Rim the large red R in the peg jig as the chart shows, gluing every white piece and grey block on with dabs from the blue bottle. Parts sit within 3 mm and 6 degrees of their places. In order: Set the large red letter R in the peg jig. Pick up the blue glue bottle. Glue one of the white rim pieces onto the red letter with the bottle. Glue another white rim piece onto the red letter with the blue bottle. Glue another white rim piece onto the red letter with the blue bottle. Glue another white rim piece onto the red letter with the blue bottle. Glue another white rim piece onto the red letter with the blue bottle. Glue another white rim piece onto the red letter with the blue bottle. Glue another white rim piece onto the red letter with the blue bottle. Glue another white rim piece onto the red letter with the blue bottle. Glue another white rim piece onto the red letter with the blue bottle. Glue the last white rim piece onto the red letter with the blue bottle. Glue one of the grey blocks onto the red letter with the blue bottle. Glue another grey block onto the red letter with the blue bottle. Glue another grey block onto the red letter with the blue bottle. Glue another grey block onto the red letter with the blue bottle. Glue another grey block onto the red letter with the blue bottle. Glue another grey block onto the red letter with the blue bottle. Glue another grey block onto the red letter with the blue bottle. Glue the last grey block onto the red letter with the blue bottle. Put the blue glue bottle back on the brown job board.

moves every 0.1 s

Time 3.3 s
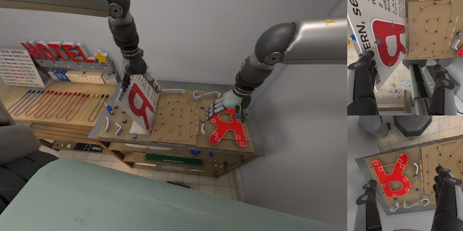C555 R558606324500600500402500522126t500425645i523574647m500574647r477574647e611510279 L464591354500600500597500477126t500576645i523426647m500426647r477426647e405502310 E513554

R500499499 L500499499r500501500
Li500498499r500498499
Li500490495r500489495
Li500486493r500482491
Li500480489r500480489
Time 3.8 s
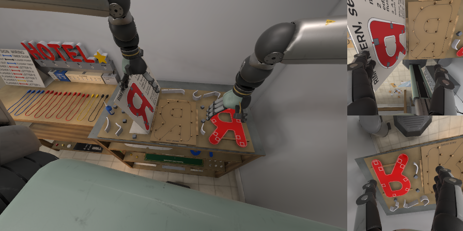C555 R558606324500600500402500522126t500425645i523574647m500574647r477574647e611510279 L464591354500600500597500477126t500576645i523416642m500426647r477415642e405502310 E513554

Li500485491r500487492
Li500487491r500492494
Li500491493r500490492
Lr500492494
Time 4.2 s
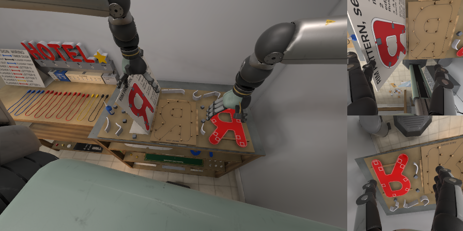C555 R558606324500600500402500522126t500425645i523574647m500574647r477574647e611510279 L464591354500600500597500477126t500576645i523399631m500426647r477402632e405502310 E513554

Li500497497r500493495
Ri500503499r500503499
Ri500511495r500511495
Ri500517491r500517491 Li500497497
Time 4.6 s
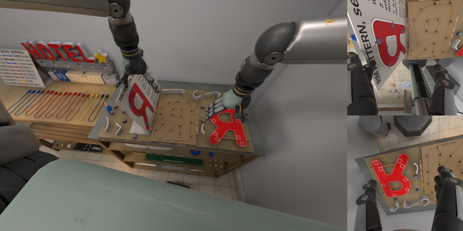C555 R558606324500600500402500522126t500425645i523580644m500574647r477580644e611510279 L464591354500600500597500477126t500576645i523400632m500426647r477397629e405502310 E513554

Ri500521487r500521487
Ri500517489r500517489
Ri500511492r500511492
Ri500507494r500507494
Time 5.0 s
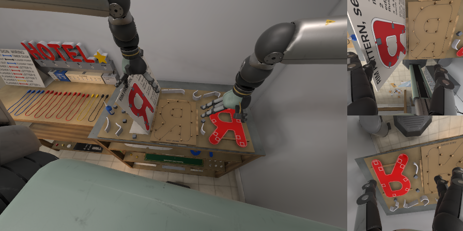C555 R558606324500600500402500522126t500424645i523599632m500574647r477599632e611510279 L464591354500600500597500477126t500576645i523400631m500426647r477397629e405502310 E513554

hold
hold
R504503499500505500500t500504500m500496500 L499494496501495501500
R511508500500513500500t500507500m500493500 L497486492501486503500
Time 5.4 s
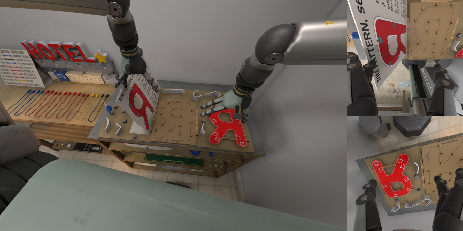C555 R559607324500600500404500527126t500427645i523602629m500571647r477602629e612510279 L464589353499600500599501483126t500576645i523400631m500426647r477397629e405502309 E513554

R521515501500524500500t500510500m500490500 L494476487502476505500e508482489
R529522502500535500500t500511500m500490500 L492468482503466507500e514469480
R535526503501541500500t500509500m500490500 L491467478504459509500e515469478
R536527504501542500500t500508499m500490499 L490471477506457509500e516473480
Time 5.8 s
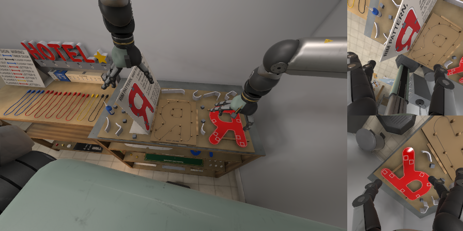C554 R572617326500600500431500572103t500438646i523602629m500559647r477602629e618518277 L459577346488599502593511535126t500576645i523399631m500426647r477397629e408491301 E513554

R535527504500542499500t500506499m500489499 L489479479508458509500e514478482
R534527504500542499500t500506500m500489500 L488486479509457508500e515480483
R528523503500535499500t500507500m500489500 L487494479510458508500e514484486
R520516502501526500500t500508500m500494500 L488498479512459508500e511489492
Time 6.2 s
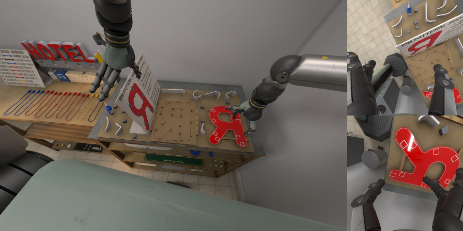C555 R585628328500600499480501598083t500445645i523602629m500546646r477602629e624527275 L454572337473596504552511585126t500576645i523399631m500426647r477397629e413483293 E513554

R511508501501515500500t500509500m500495500 L490499483511466506500e511491494
Rt500509500 L493499487508475504500e512490491
Rt500499500 L495500491505485503500e510493495
Rt500504500i500499501m500487499r500499501 L497500496502494501500
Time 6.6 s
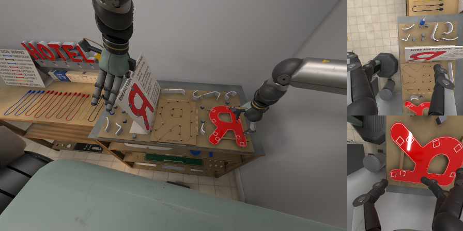C554 R587629328500600500489500599074t500451645i523602629m500542647r477602629e626529274 L451572333466594505521503598126t500576645i523399631m500426647r477397629e416479290 E513554

R499499499t500499500i500501500m500499500r500501500
Rt500503499
Rt500504500
hold
Rt500503500 L500499498
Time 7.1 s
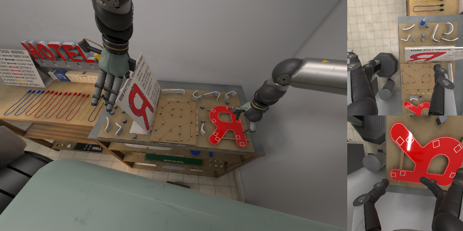C555 R587630328500600500489500599069t500454645i523603629m500541647r477603629e626529274 L451572333466594505521503598126t500576645i523399631m500426647r477397629e416479290 E513554

R499498498 L500499497
R499498498 L499499497
L499499498
hold
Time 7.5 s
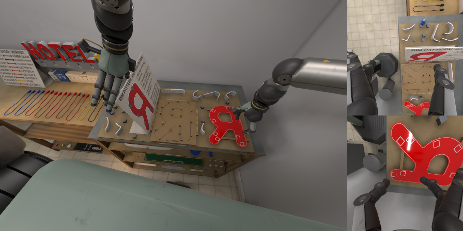C554 R587629328500600500489500599068t500456645i523603629m500541647r477603629e626529274 L451572333466594505521503598126t500576645i523399631m500426647r477397629e416479289 E513554

hold
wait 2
B501501499
B502502499
R499499499 B503502499
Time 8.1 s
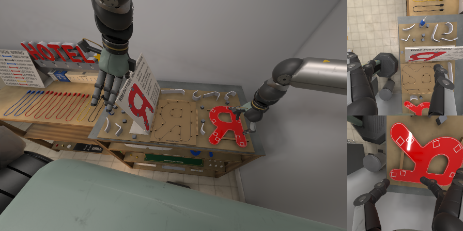C554 R587629328500600500489500599068t500456645i523603629m500541647r477603629e626529274 L451572333466594505521503598126t500576645i523399631m500426647r477397629e416479290 E513554

B504502498
B504503498
B505504498
B506504497
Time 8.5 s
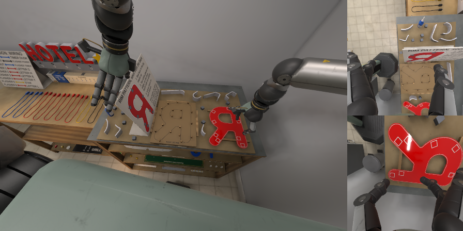C554 R587629328500600500489500599068t500456645i523603629m500541647r477603629e626529274 L451572333466594505521503598126t500576645i523399631m500426647r477397629e416479289 E513554

B506504496
B506505497
B507505497
B508506496
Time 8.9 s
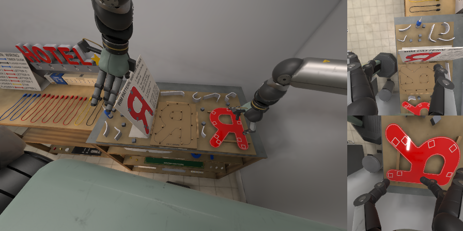C554 R587629328500600500489500599068t500456645i523603629m500541647r477603629e626529274 L451572333466594505521503598126t500576645i523399631m500426647r477397629e416479289 E513554

B508506496
B508506496
B508506496
B509506495
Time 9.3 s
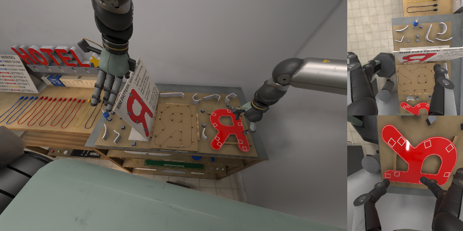C554 R587629328500600500489500599068t500456645i523603629m500541647r477603629e626529273 L451572333466594505521503598126t500576645i523399631m500426647r477397629e416479289 E513554

B509506495
B509506496
B509506496
B508506496
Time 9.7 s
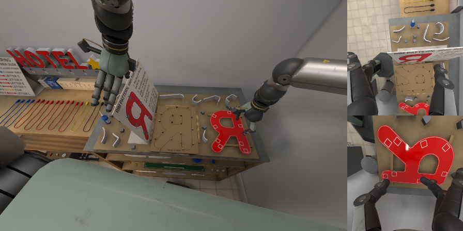C555 R587629328500600500489500599068t500456645i523603629m500541647r477603629e626529273 L451572333466594505521503598126t500576645i523399631m500426647r477397629e416479289 E513554

B508506496
B508506496
B508506496
B507505496
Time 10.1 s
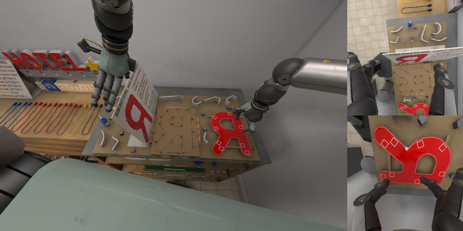C554 R587629328500600500489500599068t500456645i523603629m500541647r477603629e626529273 L451572333466594505521503598126t500576645i523399630m500426647r477397629e416479289 E513554

B507505496
B506505497
B506504497
B505503497
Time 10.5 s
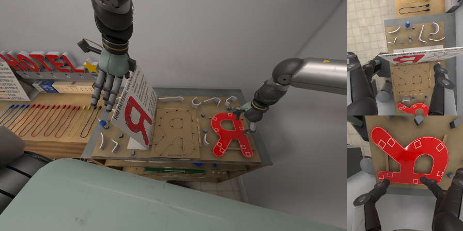C555 R587629328500600500489500599068t500456645i523603629m500541647r477603629e626529273 L451572333466594505521503598126t500576645i523399630m500426647r477397629e416479289 E513554

B505503498
B504503498
B503502499
B502502499
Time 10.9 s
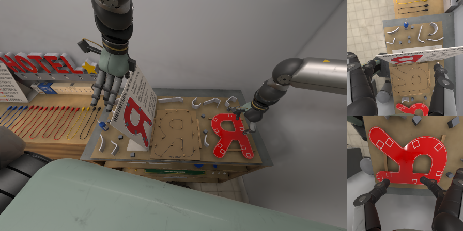C555 R587629328500600500489500599068t500456645i523603629m500541647r477603629e626529273 L451572332466594504521503598126t500576645i523399630m500426647r477397629e416479289 E513554

hold
hold
hold
hold
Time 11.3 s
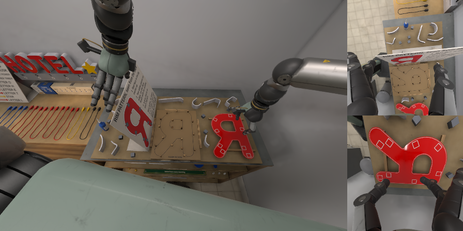C554 R587629328500600500489500599068t500456645i523603629m500541647r477603629e626529274 L451572332466594505521503598126t500576645i523399630m500426647r477397629e416479289 E513554

hold
Li500498498
hold
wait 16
E496500
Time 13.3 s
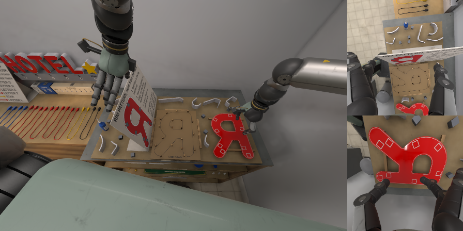C554 R587629328500600500489500599068t500456645i523603629m500541647r477603629e626529274 L451572333466594505521503598126t500576645i523399631m500426647r477397629e416479289 E513554

E480501
E459503
E448503
E457503
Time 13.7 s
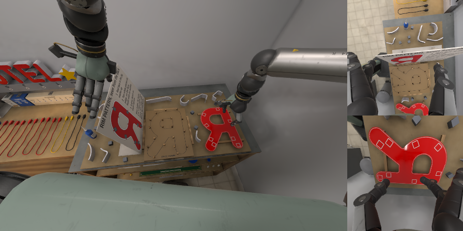C555 R571629341500600500473500596068t500456645i523603629m500541647r477603629e618529293 L436572324466594499506503600126t500576645i523399631m500426647r477397629e408479275 E503555

hold
hold
hold
hold
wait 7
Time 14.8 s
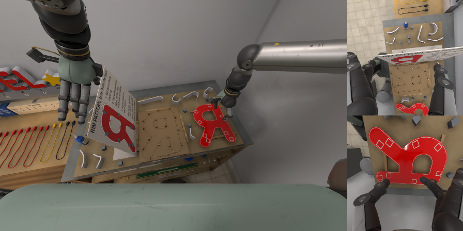C555 R564629345500600500467500594068t500456645i523603629m500541647r477603629e614529300 L430572320466594497499503600126t500576645i523399630m500426647r477397629e406479270 E500555

R500501499
R500511499
R500525499
R500541500
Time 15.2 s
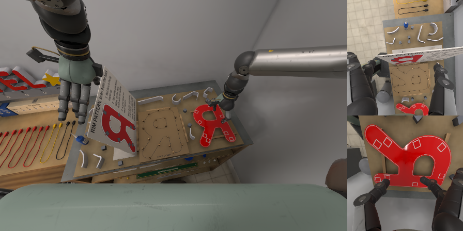C555 R564637345500600500467500594068t500456645i523603629m500541647r477603629e613532302 L430572320466594497499503600126t500576645i523399630m500426647r477397629e406479270 E500555

R500550501500501500500e493526512
R500543500e493522510
R500530499e494515507
R499514499e497510504
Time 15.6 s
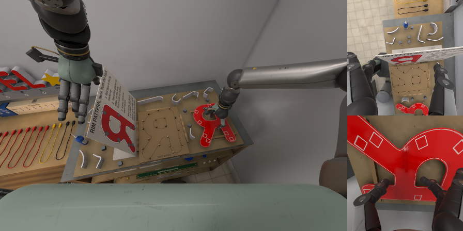C555 R564653345500600499468501595068t500456645i523603629m500541647r477603629e610541306 L430571319466594497499503600126t500576645i523399630m500426647r477397629e406479269 E500555

R499504498e500504501
hold
hold
hold
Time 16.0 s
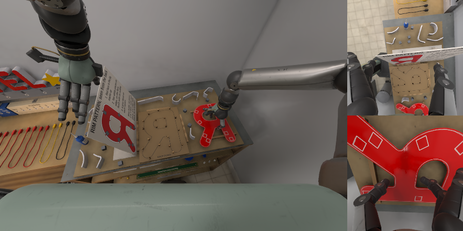C555 R564654345500600500468500595068t500456645i523603629m500541647r477603629e611542306 L430572320466594497499503600126t500576645i523398630m500426647r477397629e406479270 E500555

hold
hold
R500499500
hold
hold
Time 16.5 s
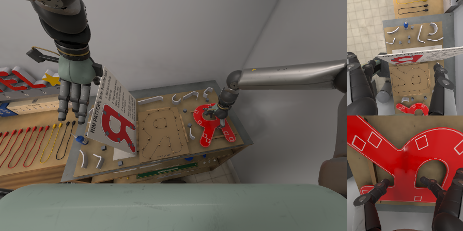C555 R564654346500600500468500595068t500456645i523603629m500541647r477603629e610542306 L430572320466594497499503600126t500576645i523398630m500426647r477397629e406479270 E500555

hold
R500506499
R500512499500501500500
R500514499
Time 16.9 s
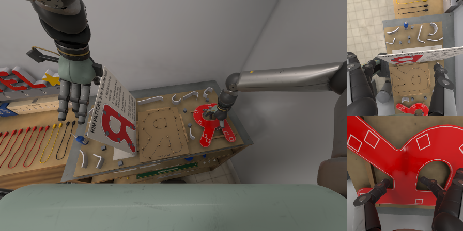C555 R564657346500600500469500595068t500456645i523603629m500541647r477603629e610544307 L430572320466594497499503600126t500576645i523398630m500426647r477397629e406479270 E500555

R500511499
R500506498501500500500
hold
hold
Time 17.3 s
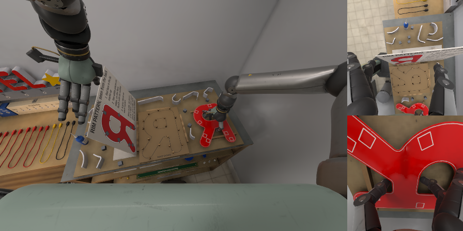C555 R564660345500600500469500595068t500456645i523603629m500541647r477603629e610546307 L430572319466594497499503600126t500576645i523398630m500426647r477397629e406479270 E500555

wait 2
Rt500502500m500498500
Rt500505500m500495500
hold
Rt500505500m500495500
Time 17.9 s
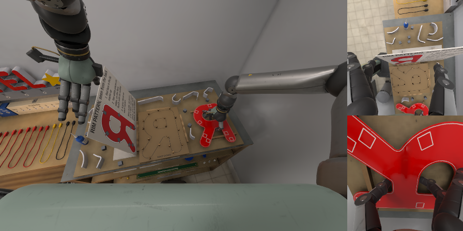C555 R564660346500600500469500595061t500460645i523603629m500538647r477603629e610546307 L430572320466594497499503600126t500576645i523398630m500426647r477397629e406479270 E500555

Rt500505500m500495500
Rt500505500m500501500
Rt500502500i500499501m500496500r500499501
Rt500504499i500497503m500492499r500497503
Rt500503499i500494505r500494505
Rt500504499i500494505m500491499r500494505
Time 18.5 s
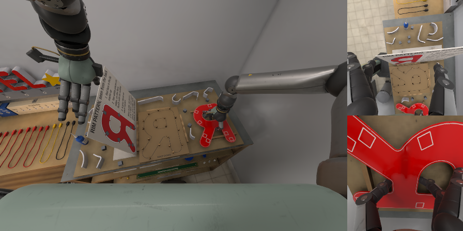C555 R564660346500600500469500595058t500461645i523599632m500536647r477599632e610546307 L430572320466594497499503600126t500576645i523398630m500426647r477397629e406479270 E500555

R500498499i500495504m500492499r500495504
R500494499i500494504r500494504
R500490499i500495504r500495504
R499483499i500495504r500495504
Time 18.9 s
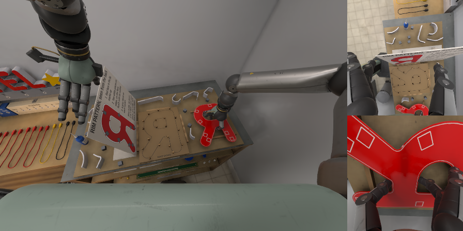C555 R565657345500600500469500595057t500461645i523593637m500536647r477593637e610545306 L430572319466594497499503600126t500576645i523398630m500426647r477397629e406479270 E500555

R498475499
R493472498i500500499r500500499e497485500
R485473496e492484503
R472482494e485490509
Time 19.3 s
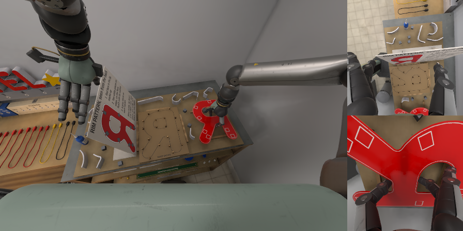C555 R560646345500600501469499595057t500461645i523589640m500536647r477589640e610538306 L430572320466594497499503600126t500576645i523398630m500426647r477397629e406479270 E500555

R461492492e477498515
R454498491e470502519
R453502490e468505519
R451503489e464506519
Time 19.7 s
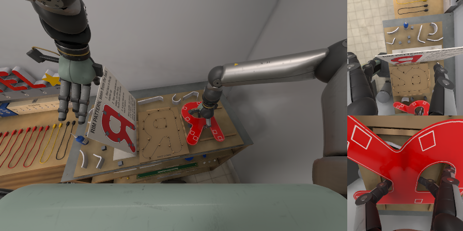C555 R541647341501600500469500595057t500461645i523588640m500536647r477588640e599538313 L430572320466594497499503600126t500576645i523398630m500426647r477397629e406479270 E500555

R452503489e464506517
R452502489500500501500e462506515
R453502489e462507513
R453501490e462506511
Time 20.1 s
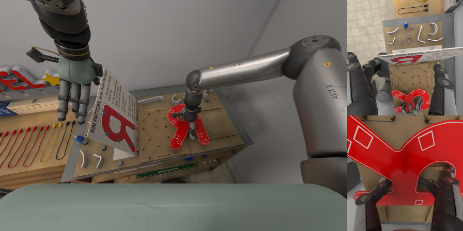C555 R520648337500600500469500595057t500461645i523588640m500536647r477588640e583541319 L430572319466594497499503600126t500576645i523398630m500426647r477397629e406479270 E500555

R453503490500499501500e459506509
R454503490e458508507
R453502489e457509505
R454501489e458507503
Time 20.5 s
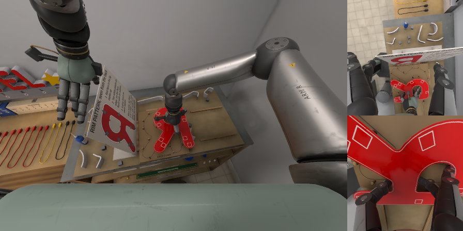C555 R499649334500600500468500595057t500461645i523588640m500536647r477588640e565543323 L430571319466594497499503600126t500576645i523398630m500426647r477397629e406478269 E500555

R455502489
R462502491
R473502493
R486499496
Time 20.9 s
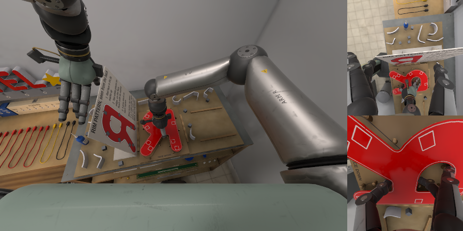C555 R485651331500600500468500595057t500461645i523588640m500536647r477588640e550547323 L431572319466594497499503600126t500576645i523398630m500426647r477397629e407479270 E500555

hold
hold
hold
hold
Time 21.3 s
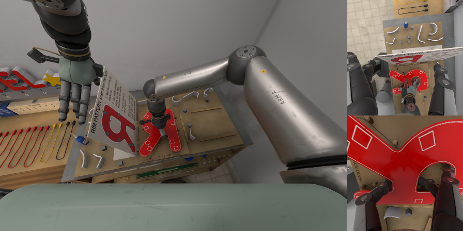C555 R484651331500600500468500595057t500461645i523588640m500536647r477588640e548547322 L431572320466594497500503600126t500576645i523398630m500426647r477397629e406479270 E500555

hold
hold
hold
R502499499
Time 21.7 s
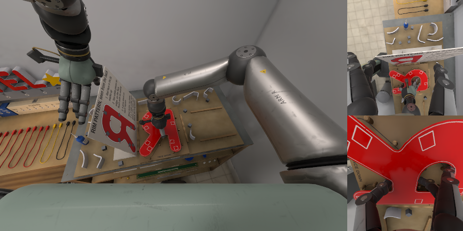C555 R484651331500600500468500595057t500461645i523588640m500536647r477588640e549547322 L431572319466594497499503600126t500576645i523398630m500426647r477397629e406479270 E500555

hold
hold
hold
R502505501503500495500
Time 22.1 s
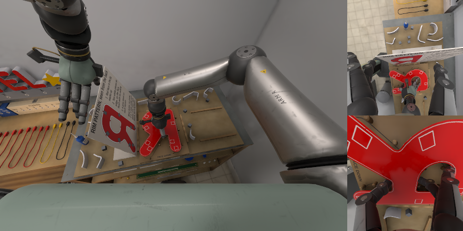C555 R485652331501600501468500595057t500461645i523588640m500536647r477588640e549547322 L430572319466594497499503600126t500576645i523398630m500426647r477397629e406479270 E500555

R503510502505500490500
R501510501504500492500
R501508500503500496500
R502507499
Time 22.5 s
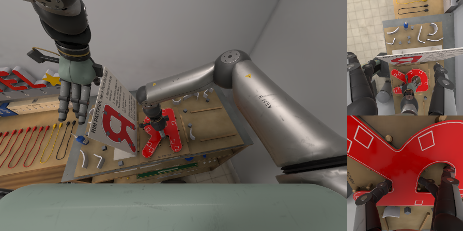C555 R486656332511599506468498595057t500461645i523588640m500536647r477588640e540549321 L431572320466594497499503600126t500576645i523398630m500426647r477397629e407479270 E500555

R502506499
R502503499
hold
R501500499
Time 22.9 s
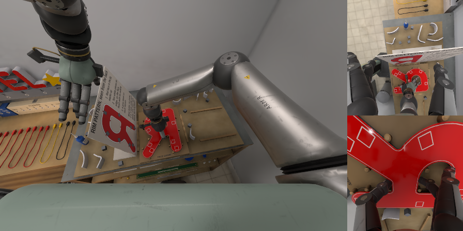C555 R485658332511599506468497595057t500462645i523589640m500536647r477588640e540550321 L431572320466594497499503600126t500576645i523398630m500426647r477397629e406479270 E500555

hold
hold
R501500499499500502500
R502500500498500505500
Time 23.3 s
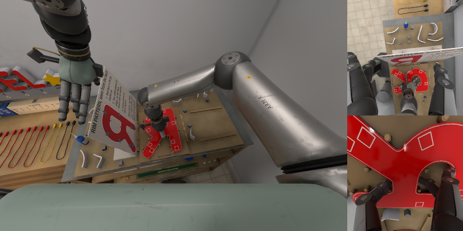C555 R485658332508599506468497595057t500462645i523589640m500536647r477588640e541551321 L431572320466594497499503600126t500576645i523398630m500426647r477397629e406479270 E500555

R502500500498500506500
R502499500499500505500
R502499499499500503500
R501499499
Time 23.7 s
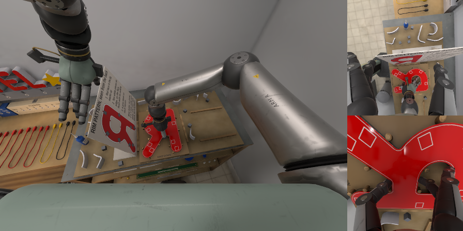C555 R486658332502600504468497595057t500462645i523588640m500536647r477588640e547551322 L430572320466594497499503600126t500576645i523398630m500426647r477397629e406479270 E500555

Re499498501
hold
hold
hold
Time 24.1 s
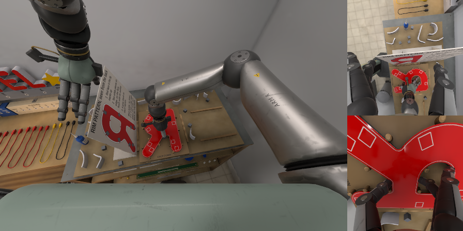C555 R486657332502600504468497595057t500462645i523588640m500536647r477588640e547550322 L430571319466594497499503600126t500576645i523398630m500426647r477397629e406479270 E500555

Rt500502500i500501500m500495499r500503498 L503500504505501493500t500497500i500499499m500503500
Rt500501500m500499500r500501500 L505501509510501485500t500494500m500506500
Rt500499500m500501500 L504502514515501477500t500491500m500509500
Ri500499501 L504503518519502471500t500490500m500510500
